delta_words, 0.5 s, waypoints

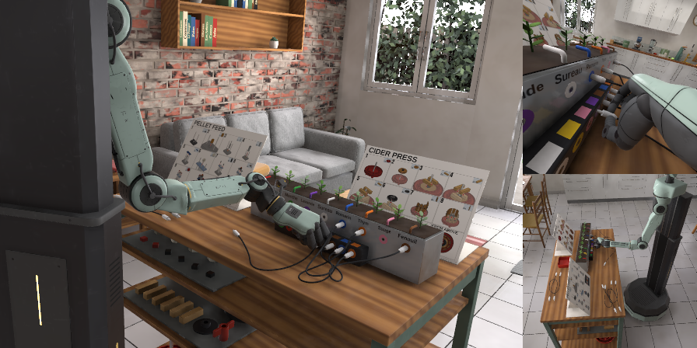R 202 589 1304, 45 88 15, 70 -24 -67, 0, tips 20 42 129, 25 66 132, 8 54 76, -13 52 67. Base. Camera 1468, 2 28 96, 100 -5 0

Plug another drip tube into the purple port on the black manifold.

R right 11 up 1 away 13 cw 6t504521489i504480487m500500500r500499500 B500500500
